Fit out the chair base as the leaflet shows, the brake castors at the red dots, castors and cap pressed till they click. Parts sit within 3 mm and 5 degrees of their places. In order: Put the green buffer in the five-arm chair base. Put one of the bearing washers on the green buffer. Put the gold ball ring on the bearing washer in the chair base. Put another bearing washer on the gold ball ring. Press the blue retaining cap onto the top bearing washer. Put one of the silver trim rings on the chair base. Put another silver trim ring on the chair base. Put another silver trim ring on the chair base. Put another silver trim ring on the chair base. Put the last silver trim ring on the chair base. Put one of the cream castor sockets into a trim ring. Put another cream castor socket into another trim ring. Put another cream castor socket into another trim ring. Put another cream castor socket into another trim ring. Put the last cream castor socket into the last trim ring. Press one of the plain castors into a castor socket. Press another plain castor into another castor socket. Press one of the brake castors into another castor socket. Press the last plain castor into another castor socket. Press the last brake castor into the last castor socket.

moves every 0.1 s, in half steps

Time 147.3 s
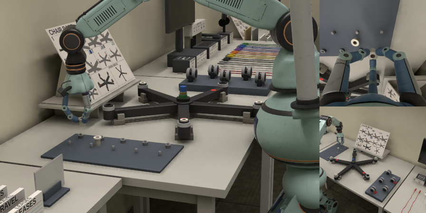C516 R440620647503600508438495579018t500484645i515508645m485509646e514516640

R530486594507500496500
R529486595509500494500
R528486594509500494500
R528486594509500497500
R529486595509500497500
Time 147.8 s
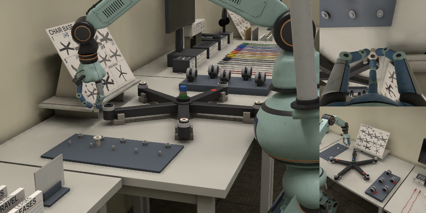C516 R448616673506599515438492578018t500484645i515508645m485509646e518510651

R529486592507500496500t500513494i484493492m518488489
R526488589507500496500
R523494581509500497500
R519500560
R514504540504500499500
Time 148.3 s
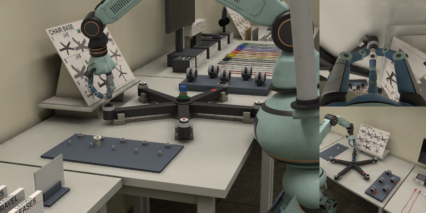C516 R455614693508598520438489578018t500484646i515508645m485509646e521508660

R506504520
hold
R500500500
hold
R500502500501500499500
R500510500501500496500
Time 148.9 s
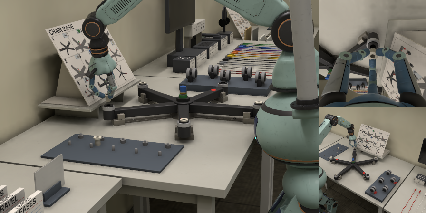C516 R455615695509597522438489577018t500484646i515508645m485509646e521508661

R499518501504502493500
R499518501
R499512499
R499506496
R497502494
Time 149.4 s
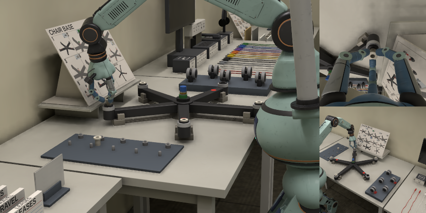C516 R455618695512596523438489578018t500484646i515508645m485509646e519512661

R497502494
R499502496497500500500
R500502500490500504500
R503504506482500507500
R504506510477500508500
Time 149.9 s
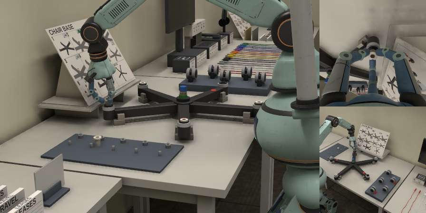C516 R455619694511598519438492578018t500484646i514508645m484509646e519512663

R504508510476498510500
R503508509480500508500
R501508507484500507500
R501506504490500504500
hold
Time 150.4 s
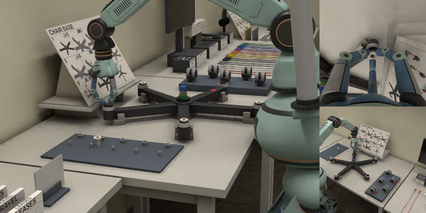C516 R455621696504600501438502579018t500484646i514508645m484509646e521512668

hold
Rt500510495i489495494m514491492
Rt500503499i496498499m505497498
Rt500499500i501500500m499501500
Rt500497500i503501500m498502500
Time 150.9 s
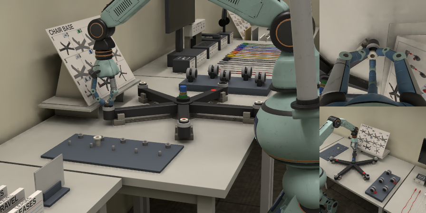C516 R455621696503600500438502579021t500482646i516509646m483509647e521512669

Rt500496500i504502500m496502500
hold
Rt500497500
Rt500497500i502501500m499501500
R500498500m499501500
R500484500i502501501
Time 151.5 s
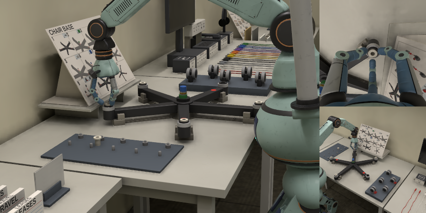C516 R455621696503600500438502579030t500477646i520511646m479511647e522512669

R500472497
R500470480t500499500
R497478460
R495492435500498500500
R494506414
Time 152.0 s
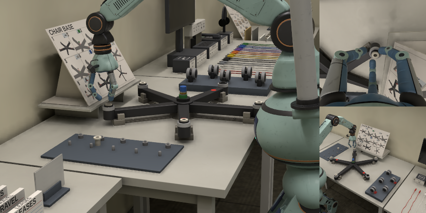C516 R455615690503600500438502579033t500476646i521512647m479512647e523506664

R496516405499498501500
R497520402
R495520404500500503500
R492520404
R492522404499498501500
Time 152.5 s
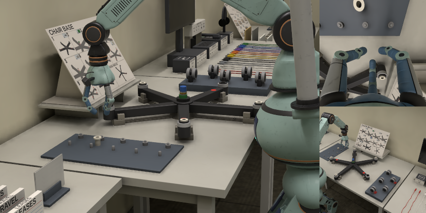C516 R453620661501600501437500578033t500476646i521512647m479512647e521505652

R495524407499498501500
R496524414
R495524421
R495520441499498501500
R497516463
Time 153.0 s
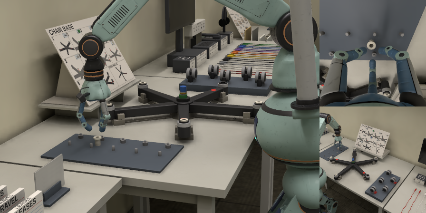C516 R452626641501600500436500577033t500476646i521512647m479512647e518508641

R500510483
R500504494
hold
hold
R500512503
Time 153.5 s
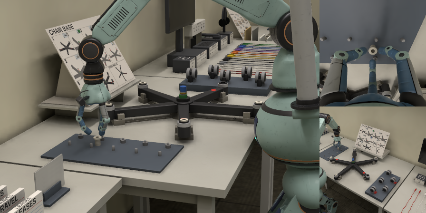C516 R452628637500600500436500577033t500476646i521512647m479512647e518508640

R500524503
R499526501
R500520500t500504500i495498500m504498500
R501512499
R500506500i495497500m504498500
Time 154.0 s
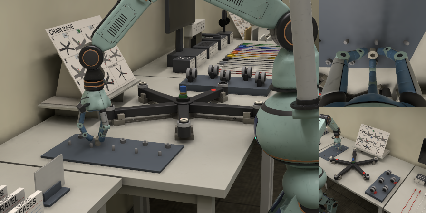C516 R452633637501600500436500577026t500479646i517511647m482510647e516512640

Rt500504501i495497500m505498500
Rt500504501i496497500m505498500
Rt500504500i495497500m505497500
Rt500505497i493496496m507496496
R500496500t500510494i486492491m514492492
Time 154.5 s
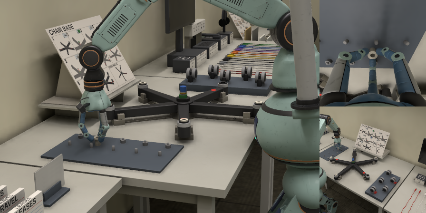C516 R452633637500600500436500577020t500481647i515509647m484509647e516512640

R500480500t500515492i480488487m519489488
R500460500501500501500t500514493i481489488m518490489
R503444500
R506436506501500499500m518492490
R522444526503500497500m518493490
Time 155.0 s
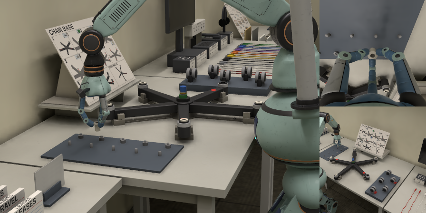C516 R453620638500600501436499577018t500482646i514509646m485507646e520504640

R542458548503500497500
R557468567504500499500
R566474578
R569480581503500497500
R570482583504500496500
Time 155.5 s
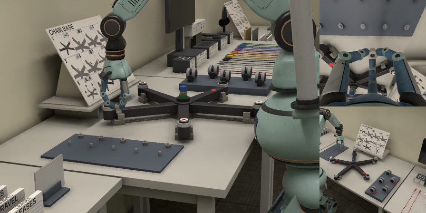C516 R469613658501600504436498577018t500482646i514508646m485507646e531491648

R570482580506498497500
R572482581
R570482583506500497500
R571482584
R570484583504500496500
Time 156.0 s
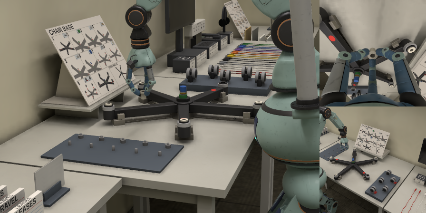C516 R489608680502600507435496576018t500482646i514508646m485507646e542482656

R570484583
R570482583506500497500i481488488m518494490
R570482583506500497500
R570482583506498497500
R570482583
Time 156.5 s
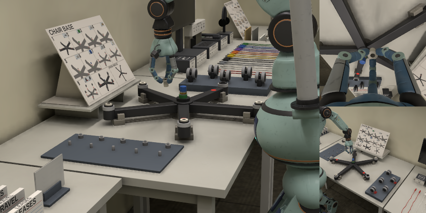C516 R508603703504599511434494575018t500482646i515508647m486508646e553477663

R570482583506500497500
R570484583
R569484581506500497500
R569482581
R570482583506500497500
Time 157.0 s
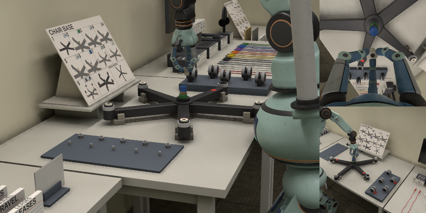C516 R527598725505599514434492575018t500482646i515508647m486508646e562474669

R571482584
R570484583506498497500
R570484583
R570482583506500497500
R569484584
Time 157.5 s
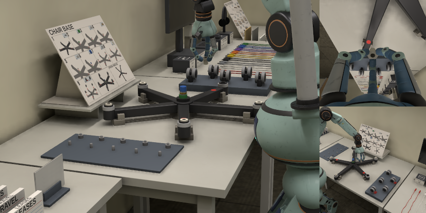C516 R546594748506598518433491574018t500482646i515508647m486508646e569474676

R569494581506500497500
R564506577
R555528567504500496500
R543550553506500497500i480490488m516493492
R532572538
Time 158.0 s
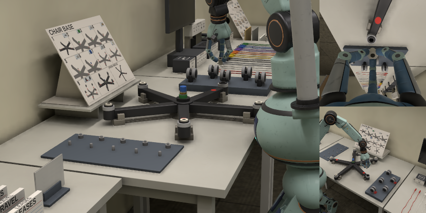C516 R562601766508597521433489574018t500482646i515508647m486508646e573480689

R520582523504500499500
R508570511
R503548503504498499500m518493491
R500526500
hold
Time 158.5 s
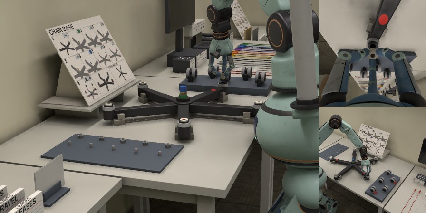C516 R564614768509597523432489573018t500483646i515509646m486508646e571488698

hold
hold
R500510500500500503500
R501518501503500506500
R503518503
R501512501
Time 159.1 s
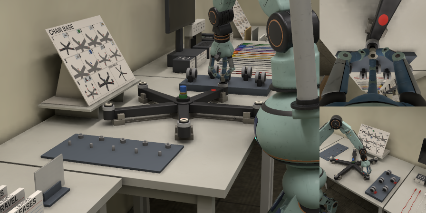C516 R564617769506597525433486573018t500483646i515509646m486508646e571489699

R499508496
R497504494
R497502494
R500502494497500500500
R501502501490500504500
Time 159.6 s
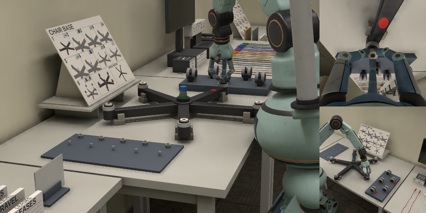C516 R563618767506597524433486573018t500483646i514509646m485508646e571489699

R503504506482500507500
R503506509477500508500
R503508511477500508500
R501510510479500507500t501512494i480488487m518494490
R501510507483500506500
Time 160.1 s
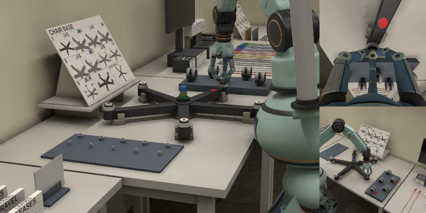C516 R564620769500600505433496575018t500483645i514509646m485508646e574495706

R501506504490500504500
hold
hold
Rt501509496i484491491m513495494
Rt500503499i494497498m505498498
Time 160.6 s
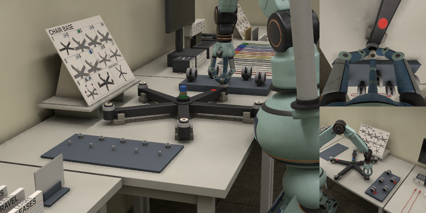C516 R564621769498600501434498575018t500483646i515508647m486509646e575496708

Rt500499500i501500500m499501500
Rt500497500i503501500m497502500
Rt500495500i504502500m496502500
hold
Rt500498500i504502500m497502500
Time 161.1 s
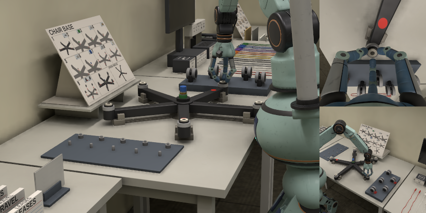C516 R564621770498600501434498575027t500478646i519510647m482511646e575496708

Rt500499500m497501500
R500498500t500495500i505504499m494503500
R500484500t500487500i511507499m488507500
R500470503t500488501i510506500
R503464517
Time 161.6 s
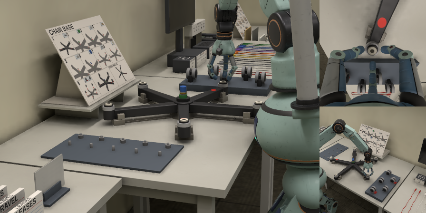C516 R564619770498600501434498575045t500469646i526515646m474515646e575495707

R507468538t500497500
R511478565499502499500
R515488584t500499500
R516494593499502499500
R516500593
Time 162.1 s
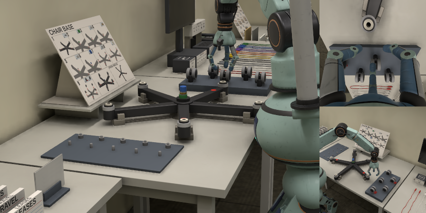C516 R567612787499600500434500576056t500464647i531518647m469518646e578503714

R516504588501502499500
R515506578501502499500
R509508558
R505510537
R503506520
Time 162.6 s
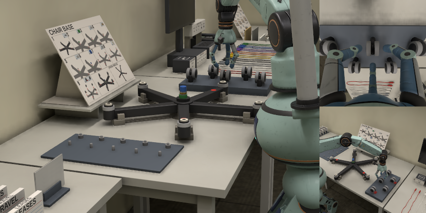C516 R571614805500600499435500576057t500463647i531518647m469518646e581522724

hold
hold
R500500500500502500500
hold
hold
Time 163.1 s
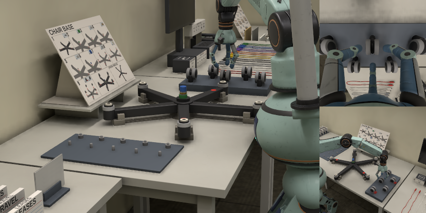C516 R571614806500600500436500577057t500463647i531518647m469518646e581523725

R500514500
R501530501
R501542501
R500544500
R500536500
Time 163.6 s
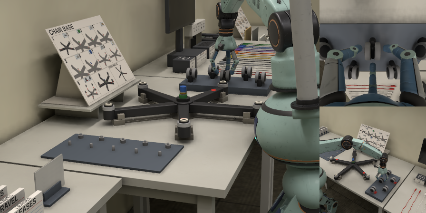C516 R571622807500600500436500577057t500463647i531518647m469518646e581527726

R500524500t500506500i494497500m504497500
R500514500t500512500i489494500m510494500
R500506500t500512500
Rt500504499i495497498m504498499
Rt500513494i482488491m515491493
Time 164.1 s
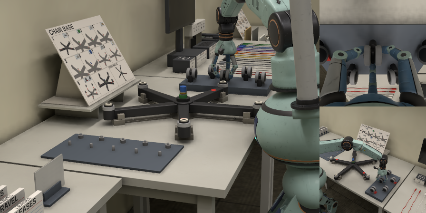C516 R571625806500600500436500577042t500471648i525516648m475514647e581529727

Rt500525487i469481480m528484482
Rt500530484i465478474m533481477
R500496500i465477475m531483479
R500480500t500531484i464476474m532482479
R497464500i464475474
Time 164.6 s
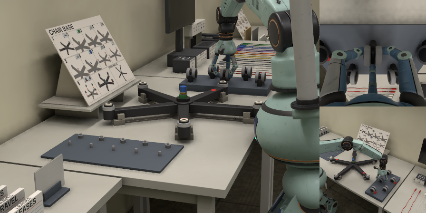C516 R571624806500600500436500577037t500473646i523515646m479512644e581528727

R489454491i465475474
R476456479
R455462460
R437474442
R427480432i465474474m531483480
